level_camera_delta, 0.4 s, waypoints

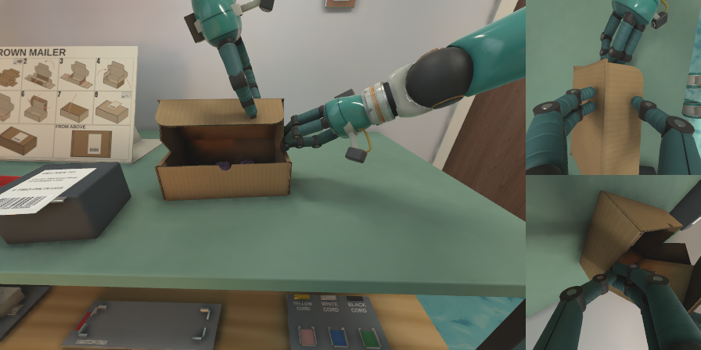R 55 136 398, -75 51 42, -66 -54 -53, 0, tips 0 -4 145, 12 7 146, -12 4 147. L -22 54 362, 32 94 13, 8 11 -99, 50, tips 0 34 145, 12 -33 146, -12 -33 146. Base. Head -7 28. Camera 222, 0 47 88, 100 0 0

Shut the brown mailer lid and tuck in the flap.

R498521498499500499501t500503499i500496500m500498499 L500522502516501501501t500500500i500500500m500500500 B500500500
